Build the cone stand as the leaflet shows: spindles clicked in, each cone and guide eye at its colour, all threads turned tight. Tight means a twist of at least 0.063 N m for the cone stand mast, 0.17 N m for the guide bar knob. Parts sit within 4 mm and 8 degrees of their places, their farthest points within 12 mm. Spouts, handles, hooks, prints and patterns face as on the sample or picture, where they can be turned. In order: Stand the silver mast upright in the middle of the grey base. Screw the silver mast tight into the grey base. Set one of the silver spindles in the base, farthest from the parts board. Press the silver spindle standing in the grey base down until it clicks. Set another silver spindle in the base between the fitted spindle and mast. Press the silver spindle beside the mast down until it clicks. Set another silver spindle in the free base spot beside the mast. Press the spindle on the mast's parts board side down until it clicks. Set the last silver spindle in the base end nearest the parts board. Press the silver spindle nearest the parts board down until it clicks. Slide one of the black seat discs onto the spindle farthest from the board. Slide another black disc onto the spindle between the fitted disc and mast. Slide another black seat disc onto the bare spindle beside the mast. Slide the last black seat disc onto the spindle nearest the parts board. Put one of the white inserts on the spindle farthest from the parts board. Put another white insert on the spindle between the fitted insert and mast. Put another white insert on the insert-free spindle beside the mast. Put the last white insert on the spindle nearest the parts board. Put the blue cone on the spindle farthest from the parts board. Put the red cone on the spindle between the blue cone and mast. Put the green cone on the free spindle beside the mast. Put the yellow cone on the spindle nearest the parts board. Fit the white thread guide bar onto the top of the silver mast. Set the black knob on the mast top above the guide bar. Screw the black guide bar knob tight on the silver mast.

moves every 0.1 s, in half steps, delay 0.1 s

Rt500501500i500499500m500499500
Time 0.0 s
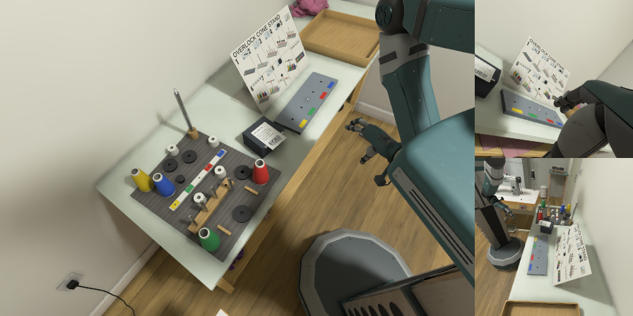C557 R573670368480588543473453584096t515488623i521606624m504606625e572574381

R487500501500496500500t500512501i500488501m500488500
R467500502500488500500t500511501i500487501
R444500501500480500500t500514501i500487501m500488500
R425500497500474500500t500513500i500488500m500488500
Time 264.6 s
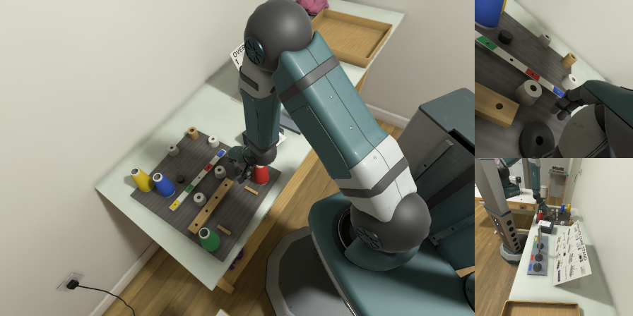C557 R479697367500600500436500576069t515505624i521588625m504589625e507556339

R502508501
hold
hold
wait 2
R502510501
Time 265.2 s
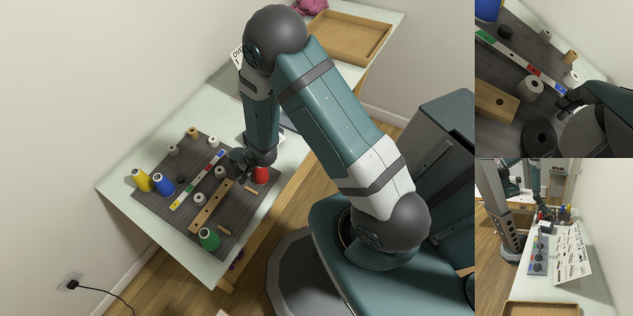C557 R479699367500600500436500577069t515505624i521588625m504589625e506559341

R502520501
R500524500
R500522500
R501514498
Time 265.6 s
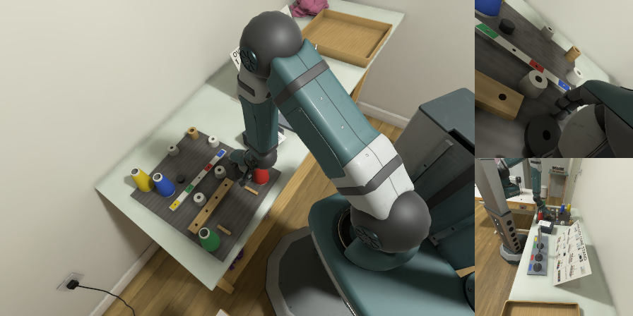C557 R479703367500600500436500577069t515505624i521588625m504589625e505562342

hold
R500504500500500500500t500506500i500494500m500495500
hold
Ri500494500
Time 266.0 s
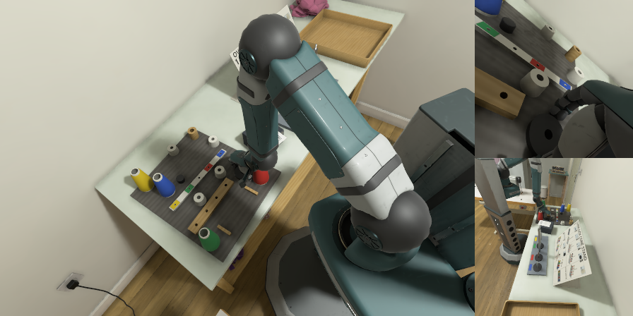C557 R479704368500600500436499577067t515505624i521586625m505588625e504563343

Rt500506500i500494500m500495500
Rt500506500
R501504498t500506500m500495500
Rt500506500i500495500m500496500
Rt500506500i500495500m500496500
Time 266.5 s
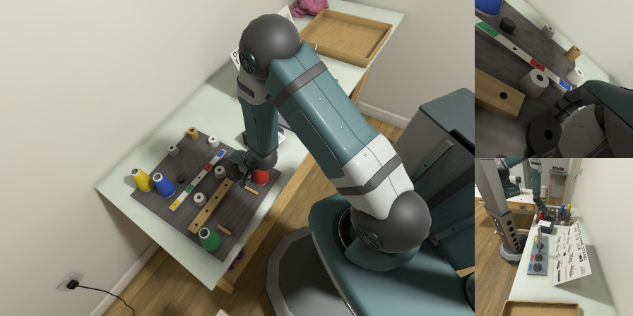C557 R479704368500600500436500577060t515508624i521583625m505582625e504563343

Rt500506500i500495500m500496500
Rt500501500i500499500m500496500
Rm499496500
Rt500504500i500498500m499500500
